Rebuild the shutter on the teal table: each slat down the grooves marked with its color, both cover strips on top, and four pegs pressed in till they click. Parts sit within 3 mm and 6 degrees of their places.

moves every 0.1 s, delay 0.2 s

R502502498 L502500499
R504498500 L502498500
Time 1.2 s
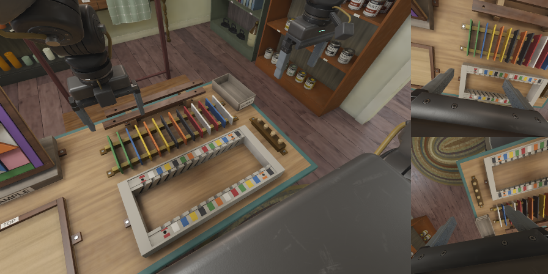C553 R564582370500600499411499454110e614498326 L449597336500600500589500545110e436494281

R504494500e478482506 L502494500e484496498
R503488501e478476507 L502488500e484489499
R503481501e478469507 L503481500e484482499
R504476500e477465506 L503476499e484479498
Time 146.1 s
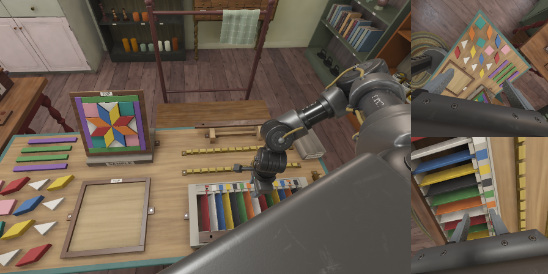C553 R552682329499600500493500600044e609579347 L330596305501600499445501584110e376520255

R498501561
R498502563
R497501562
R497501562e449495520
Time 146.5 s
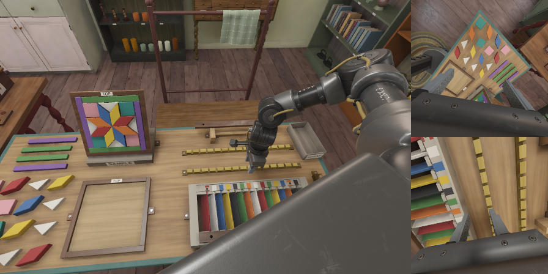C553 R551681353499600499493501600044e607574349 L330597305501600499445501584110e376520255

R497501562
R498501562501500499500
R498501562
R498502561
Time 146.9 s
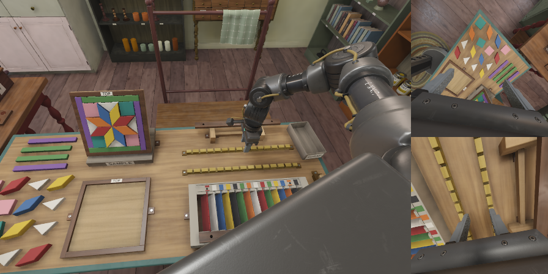C553 R550681378499600499493501600044e598572353 L330597305501600499445502584110e377520255

R499504556
R499506545
R501509534500500500500e417524495
R500507523e427522491
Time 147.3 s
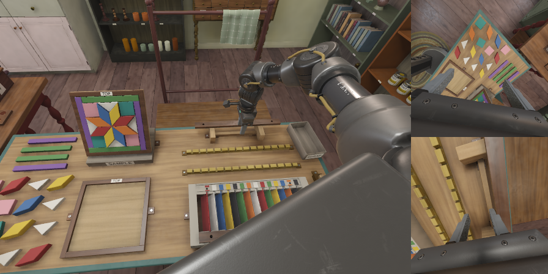C553 R548681401499600499493501600044e580576357 L330596305501600499445502584110e377520255

R500503514
R501501505
R503502499
hold
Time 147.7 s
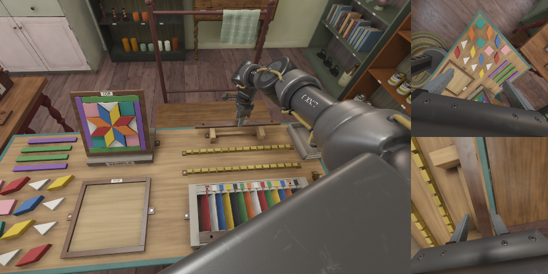C553 R548683413499600499493501600044e562584355 L330597305501600499445502584110e377520255

hold
hold
R502506496
R501511496
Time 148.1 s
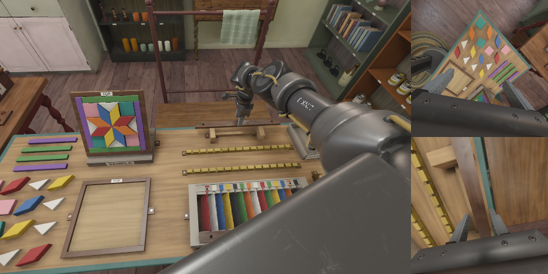C553 R548683413499600499493501600044e560586354 L330597305501600499445501584110e376520255

R501514496
R500512496500499500500
hold
R501504496
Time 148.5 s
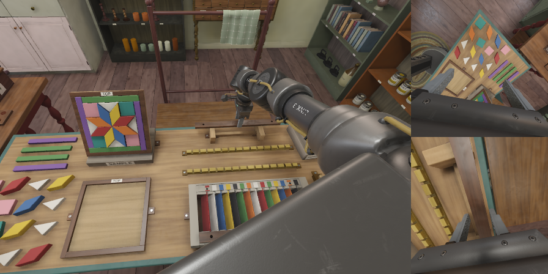C553 R548686413500600499493501600044e558590352 L330597305501600499445502584110e377520255

hold
R502501497500500500460
R502500497500500500460
R502500496500500500460
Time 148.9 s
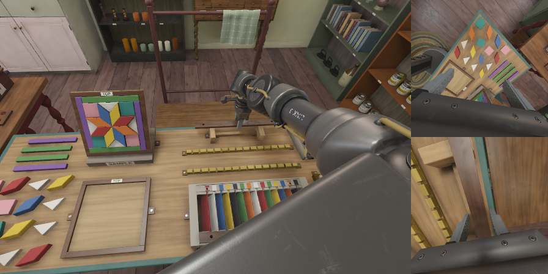C553 R548688413500600499492501600044e557593351 L330597305501600499445502584110e377520255

R502500496500500500469
R503499496
R504490492500501501500e496474511
R503479487e514456519
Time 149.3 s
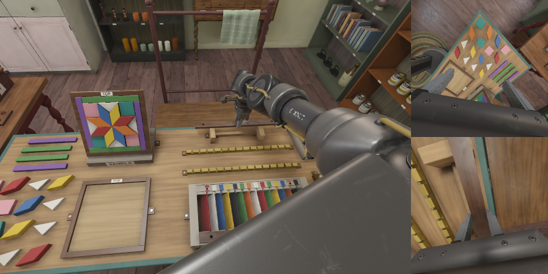C553 R548688413500600499493501600031e557592351 L330597305501600499445502584110e377520255

R502478475e532455519
R503488461499499500500e539471509
R503496452e536485501
R503499445500499501500e532490499
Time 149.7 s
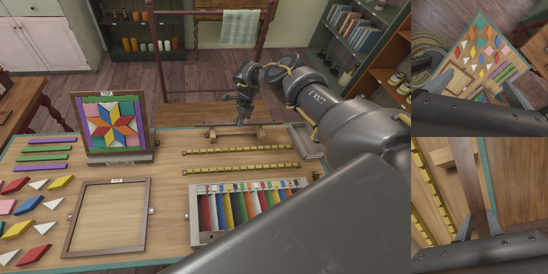C553 R548682409500600500494500600031e570580356 L330597305501600499445502584110e377520255

R503501441
R503503438
R503503439
R504503439499500501500 L515514486
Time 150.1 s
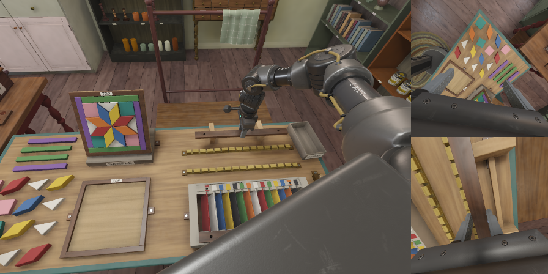C553 R548680389500600501493499600031e593575355 L330596305501600499445502584110e377520255

R504503439
R504504439
R504503440499500501500
R504504440
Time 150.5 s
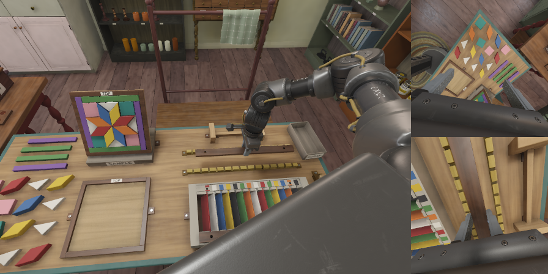C553 R549680365499600501493499600031e605575350 L330596305501600499445502584110e377520255

R504506444
R503512451498500501500
R503516463e470514509
R502515480
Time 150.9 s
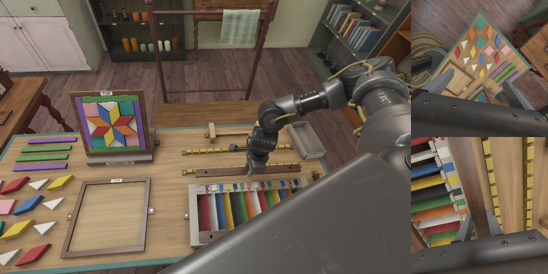C553 R550681342499600501493499600031e610579347 L330596305501600499445501584110e377520255

R501511493
hold
hold
R502503500500499501500
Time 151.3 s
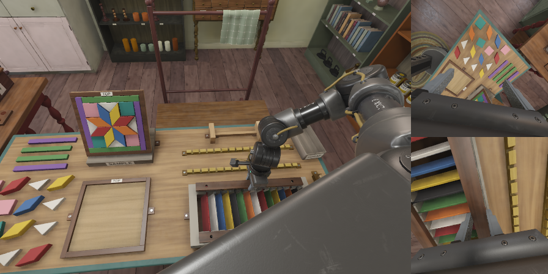C553 R550685332498600500493500600031e610583345 L330597305501600499445501584110e376520255

hold
hold
hold
hold
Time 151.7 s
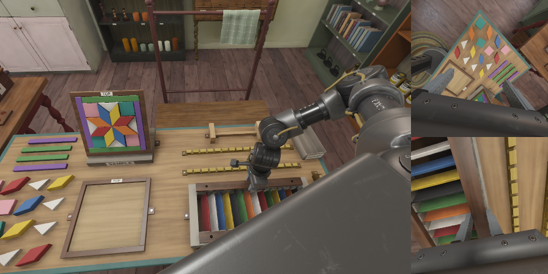C553 R550685333498600500492500600031e610583345 L330597305501600499445501584110e377520255

hold
R501504500
hold
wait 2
R501507499
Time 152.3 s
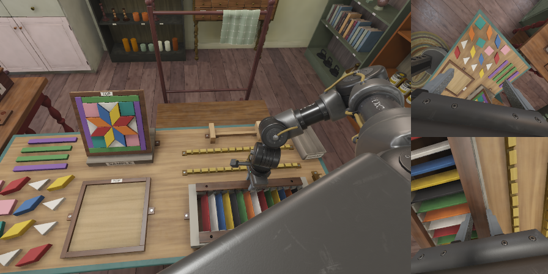C553 R550686333498600500492500600031e610583345 L330597305501600499445501584110e376520255

R502511499
R504510499
R506507500
R505506500500501500500
R503506500500501499500
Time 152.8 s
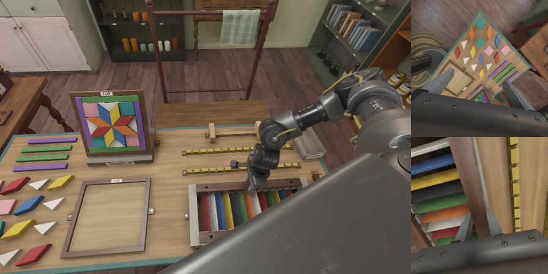C553 R551688332498600500492500600031e610584345 L330597305501600499445501584110e377520255

R501506500
R500504501499500499500
R500504501
hold
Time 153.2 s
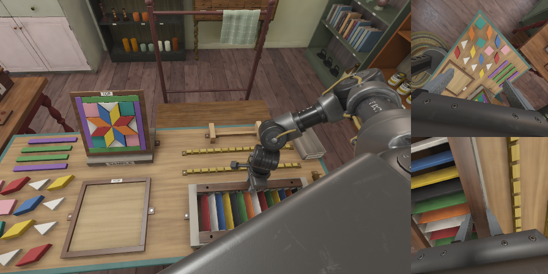C553 R551689333499600501493499600031e609585345 L330597305501600499445501584110e377520255

hold
hold
R501504499500500501510
R501504499500500501508
hold
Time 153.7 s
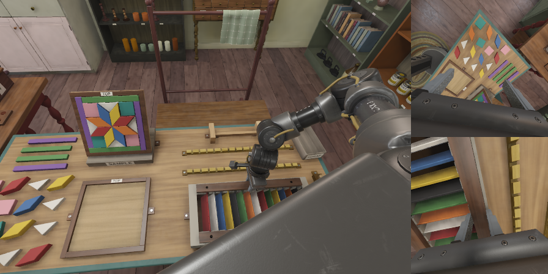C553 R551689333500600500493500600031e608585345 L330597305501600499445501584110e376520255

hold
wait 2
R504496501
R510483501
R523479503
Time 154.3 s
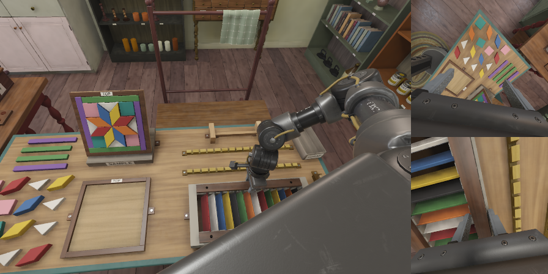C553 R551689333500600501493499600039e608585345 L330597305501600499445501584110e376520255

R542488505499500500500
R556499508499500500488
R562503508
R561504508
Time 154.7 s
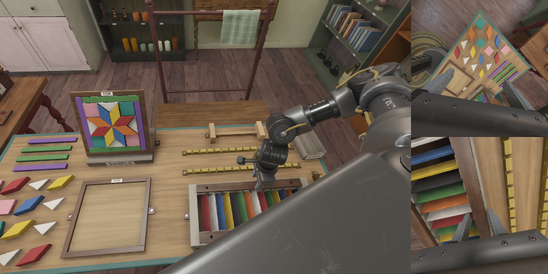C553 R559682334500600501493499600039e618579342 L330597305501600499445501584110e377520255

R559503508
R559503508
R558503508
R559504508
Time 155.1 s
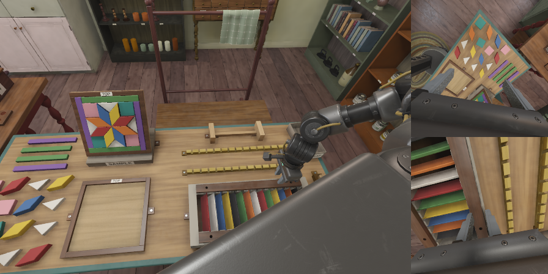C553 R582682338500600500493500600027e634571331 L330597305501600499445501584110e376520255

R559504508
R560504508
R560506508
R554512508
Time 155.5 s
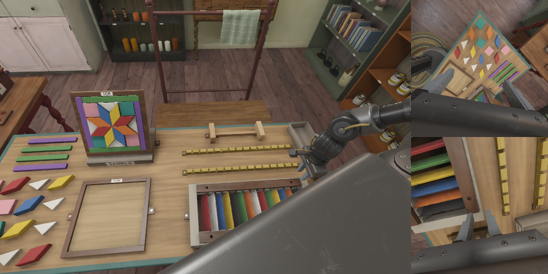C553 R605681341500600500492500600027e644565321 L330597305501600499445501584110e377520255

R544522506
R530525505
R516520502
R507512501
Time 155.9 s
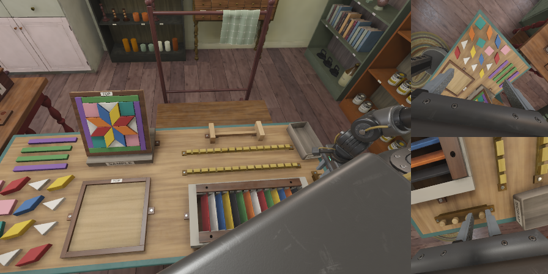C553 R626684344500600500492500600027e647563317 L330597305501600499445501584110e376520255

R503507500
hold
hold
hold
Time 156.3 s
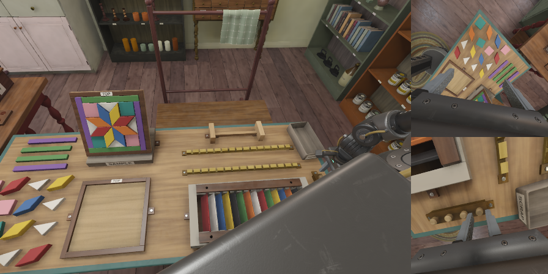C553 R630688345500600500492500600027e645566318 L330597305501600499445501584110e376520254

R501511500
R501518499
R501521499e492504510
R501518500e493502509
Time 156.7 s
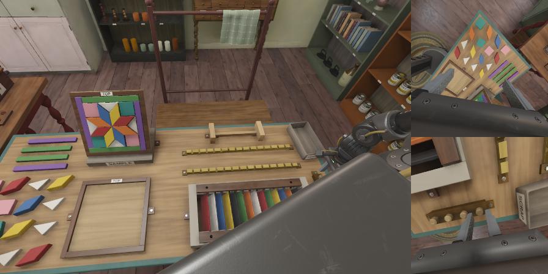C553 R630689345500600500492500600027e645567319 L330597305501600499445501584110e376520255

R501513500e495498507
hold
hold
R501505500500501500473
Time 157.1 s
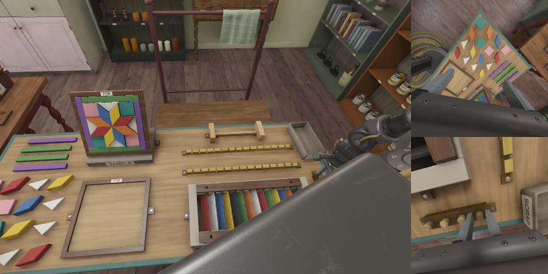C553 R630694344500600500492500600027e642570322 L330597305501600499445501584110e376520255

hold
hold
hold
hold
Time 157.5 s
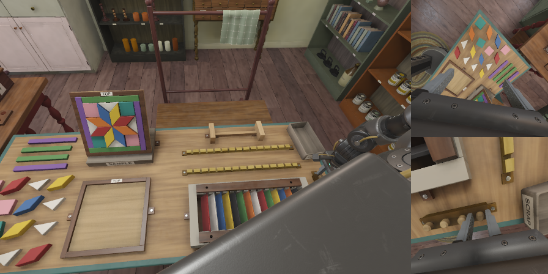C553 R630695345500600500492500600022e642570322 L330597305501600499445501584110e376520255

hold
R502502500
R502488500
R500472500
R491461499499501501500
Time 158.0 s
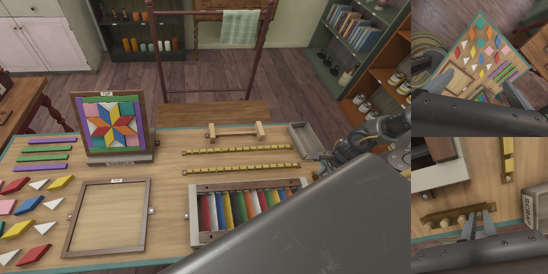C553 R630694344500600500492500600017e642570322 L330597305501600499445501584110e376520255

R479461496
R462474494
R449490493 L515514487
R442501493
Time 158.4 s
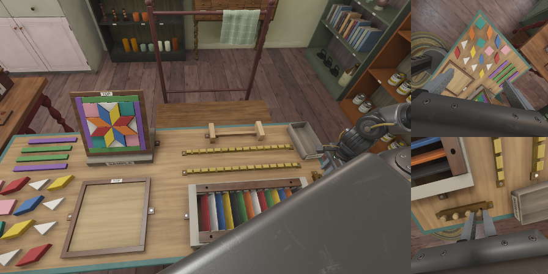C553 R625678344500600500493500600017e648561315 L330597305501600499445501584110e376520255

R440504493
R440505492
R440505490e460520545
R440504490
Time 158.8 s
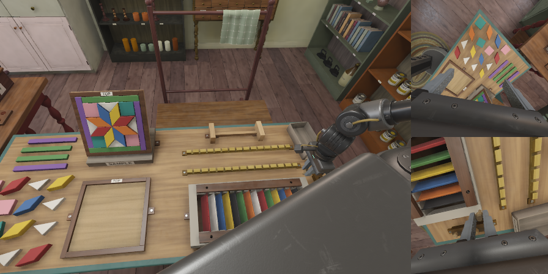C553 R602676341500600500493500600017e646562318 L330597305501600499445502584110e377520255

R441503491
R440504491
R440504491
R441504491
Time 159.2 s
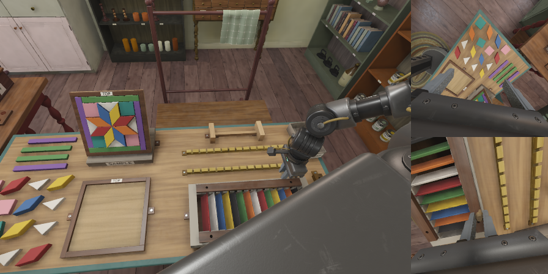C553 R578676338500600500493500600017e636568330 L330597305501600499445502584110e377520255

R441503492e415519548
R441503491e409516545
R440503492
R441503492
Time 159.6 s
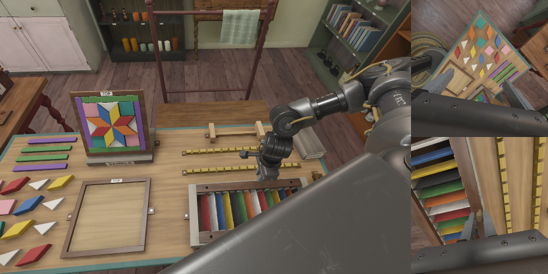C553 R555676335500600500493500600017e618576343 L330597305501600499445502584110e377520255

R441502492
R441502491
R442503492
R449507493
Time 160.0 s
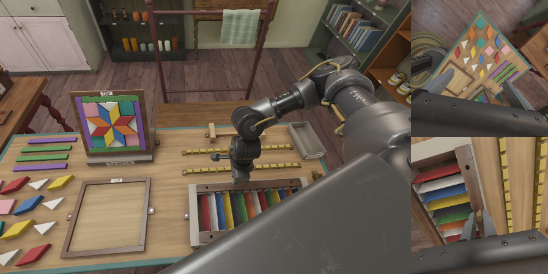C553 R531676332500600500493500600017e594581353 L330596305501600499445502584110e377520255

R458510494
R476511497
R491508499
R501506501
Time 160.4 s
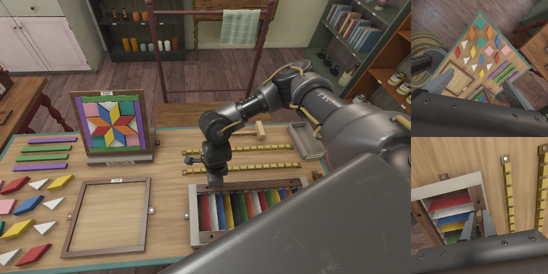C553 R511678330500600499493501600017e571585355 L330596305501600499445502584110e377520255

hold
hold
hold
hold
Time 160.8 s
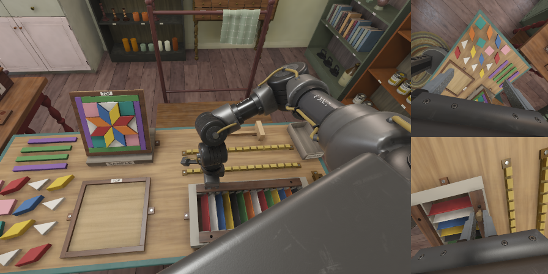C553 R510679330500600499493500600017e568586355 L330596305501600499445502584110e377520255

R498505500
R495507501
R496509501
R499509501501499500500
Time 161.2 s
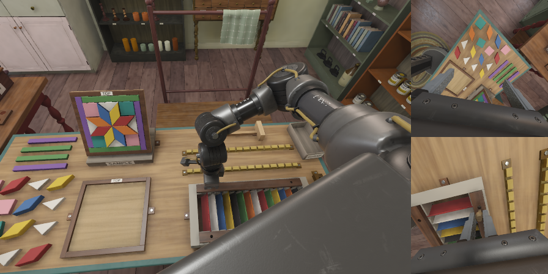C553 R509680330500600499493501600017e568586354 L330596305501600499445502584110e377520255

R501511500
R502512500
R502513500
R503514500
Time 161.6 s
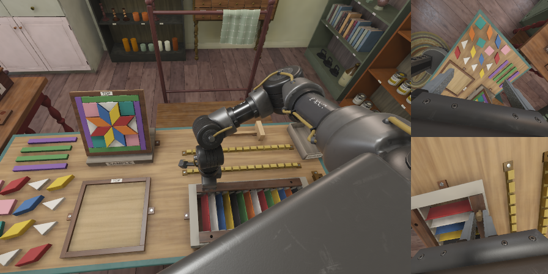C553 R508683330500600500493500600017e566588354 L330596305501600499445502584110e377520255

R501516501
R501514501
R501513501
hold
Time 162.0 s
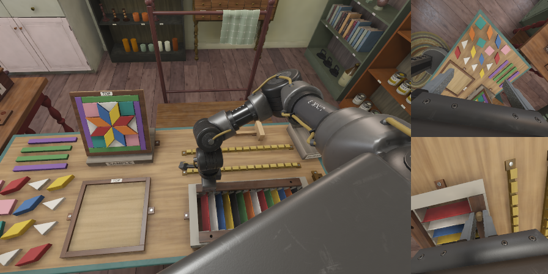C553 R508686330500600500492500600017e565590353 L330596305501600499445502584110e377520256

hold
hold
hold
R501504500
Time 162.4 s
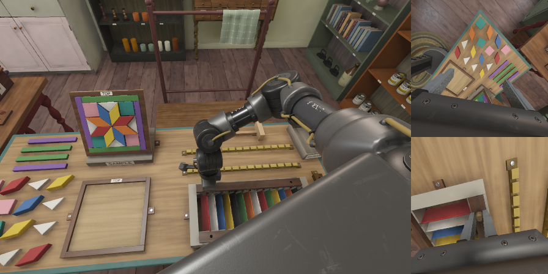C553 R508687330500600500492500600017e565591353 L330596305501600499445502584110e377520255

R501502500500500501510
hold
hold
hold
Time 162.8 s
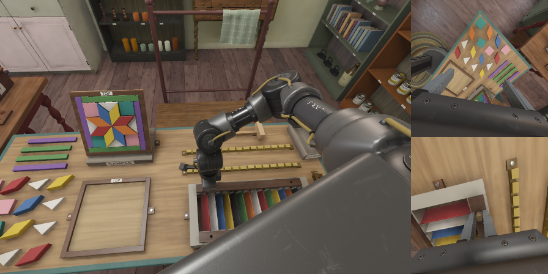C553 R508687330500600500493500600017e565591352 L330596305501600499445502584110e377520255

R503499500
R506488501e473487503
R512477502
R530481502
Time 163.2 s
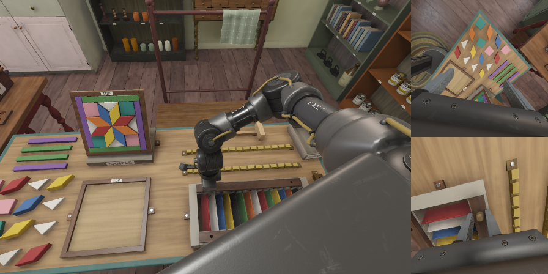C553 R508686330500600500493500600027e566591353 L330596305501600499445502584110e377520255

R547493502
R559501503
R561503504
R561504504
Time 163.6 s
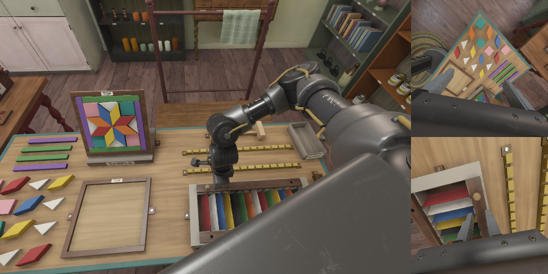C553 R521680330500600500493500600027e576586354 L330597305501600499445502584110e377520255

R560505503
R559505503
R560505502499500500500e527488493
R560505502e526486492
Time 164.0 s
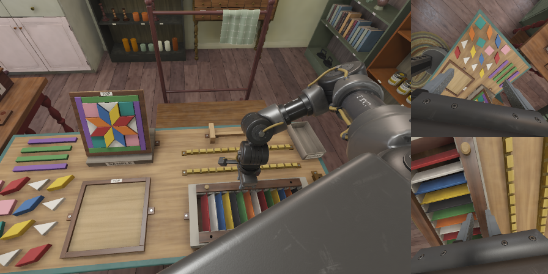C553 R543680331500600501493499600027e599583350 L330596305501600499445502584110e376520255

R559505502
R560505502
R560505501499500501500
R559504501
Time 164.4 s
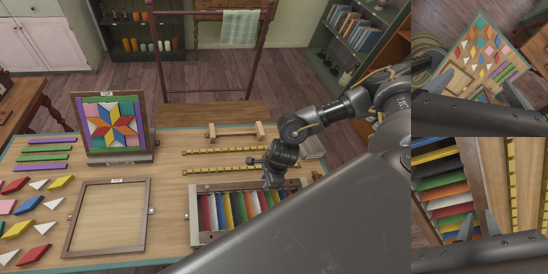C553 R566681332501600500493500600027e621577340 L330597305501600499445502584110e377520255

R559505501
R557505501
R558505501 L515514486
R559504502
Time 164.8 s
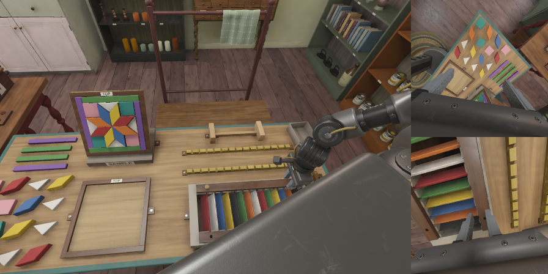C553 R589681333500600500492500600027e638569327 L330597305501600499445502584110e377520255

R559505502
R557507501
R556510501
R548518502
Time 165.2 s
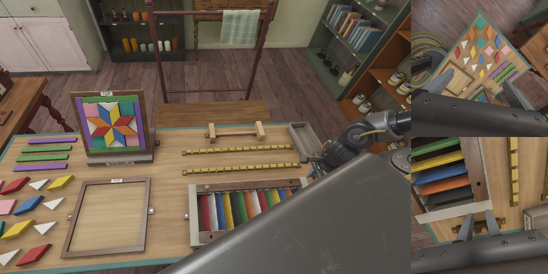C553 R612681334500600500492500600027e647562317 L330597305501600499445501584110e376520255

R538526501
R522524500
R511516500
R504508500
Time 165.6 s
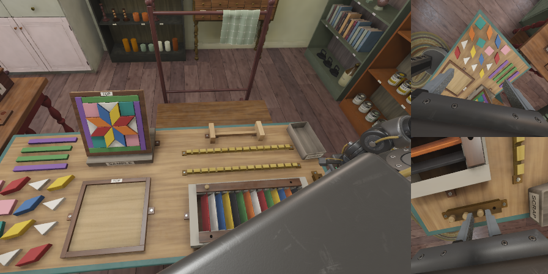C553 R629687335500600500492500600027e649562314 L330597305501600499445501584110e376520255

R502506499
hold
hold
hold
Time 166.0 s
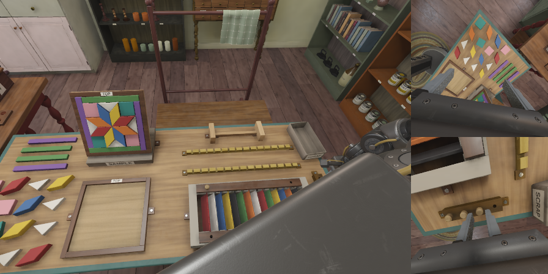C553 R631689335500600500492500600027e648564315 L330597305501600499445502584110e376520255

R501511500
R501517499
R501520498
R501518499
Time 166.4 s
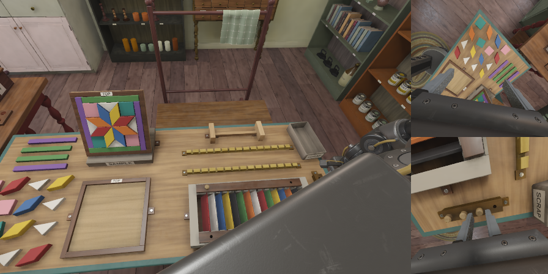C553 R631690335500600500492500600027e648564316 L330597305501600499445501584110e376520255

R501513500
R501509500500501500500
hold
R501505499500501500473
